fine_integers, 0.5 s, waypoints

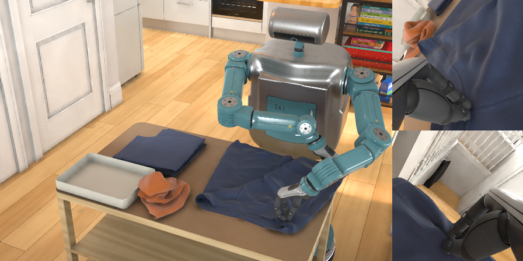R 360 216 822, 0 0 -100, 8 100 0, 1, tips 15 37 125, 21 51 126, 4 54 125. L 635 137 822, 7 0 -100, 0 100 0, 0, tips 14 -41 125, 22 -51 126, 4 -54 126. Base. Camera 1934 425 1829, -80 -38 -47, -43 90 0
35999,21578,82155,-1328,-31365,3,69,1455,3676,12483,2113,5101,12581,425,5390,12450,63495,13689,82172,-46,30729,-9,0,1380,-4100,12542,2166,-5060,12572,421,-5364,12567,0,0,0

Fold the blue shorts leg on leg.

36019,21577,82158,-1332,-31366,-2,3424,1481,2204,12434,2120,7160,12558,425,7098,12566,63493,13678,82192,-46,30733,-12,4584,1531,-1640,12444,2179,-7645,12555,420,-7666,12548,-9,-4,0
